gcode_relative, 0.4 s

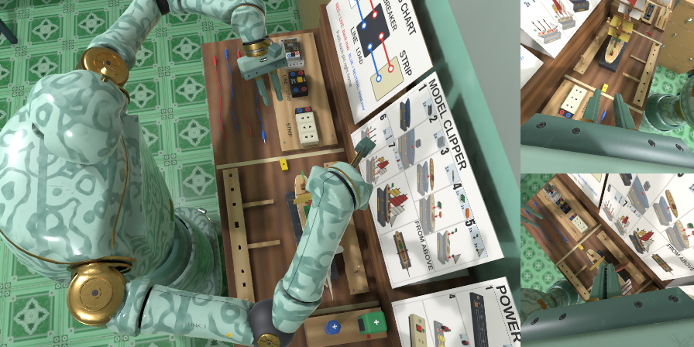R 548 -88 379, 21 36 -91, 87 -49 1, 3. L 457 215 237, 17 -64 -75, -97 -25 -1, 24. Base. Camera 372 -375 1225, 2 37 -93, 99 -14 -3

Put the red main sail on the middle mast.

T1 G91 G1 X-8.3 Y-16.8 Z-40.5 A-0.2 B0.2 C15.5 S0.0
